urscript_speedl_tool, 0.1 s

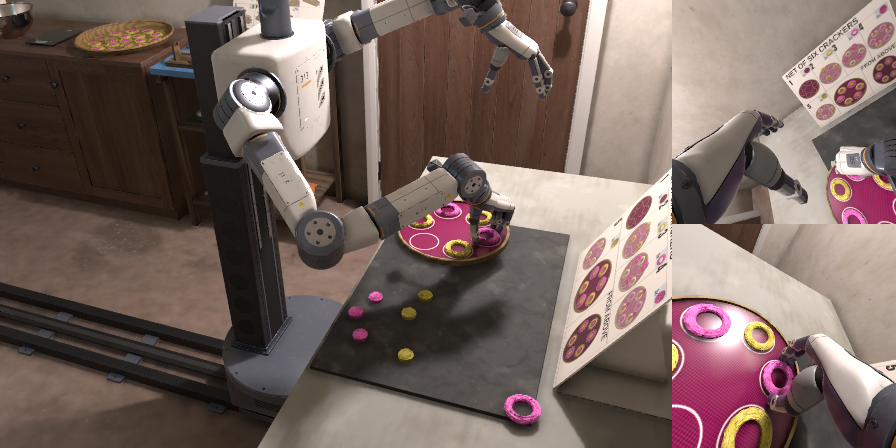R 295 861 1261, 0 100 0, 79 0 62, 53, tips 15 13 124, 24 80 126, 6 80 125, -10 42 56, -22 41 51. L 340 539 1306, 0 100 0, -93 0 38, 96, tips 15 12 123, 21 -106 124, 4 -106 125, -13 -107 122, -28 -104 102. Base. Camera 894, -3 54 84, 100 6 0

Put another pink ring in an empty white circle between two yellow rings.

speedl(in_tool([0.000, 0.000, 0.000, 0.00, 0.00, 0.00]), a=5) # right
rq_move(151) # right
set_thumb([0.000, -0.050, 0.005]) # right
set_index([0.000, 0.025, 0.005]) # right
set_middle([0.000, 0.030, 0.005]) # right
set_ring([0.000, 0.000, 0.000]) # right
set_little([0.000, 0.000, 0.000]) # right
speedl(in_tool([0.000, 0.000, 0.000, 0.00, 0.00, 0.00]), a=5) # left
rq_move(0) # left
set_thumb([0.000, 0.000, 0.000]) # left
set_index([0.000, 0.000, 0.000]) # left
set_middle([0.000, 0.000, 0.000]) # left
set_ring([0.000, 0.000, 0.000]) # left
set_little([0.000, 0.000, 0.000]) # left
set_base([0.000, 0.000, 0.00])
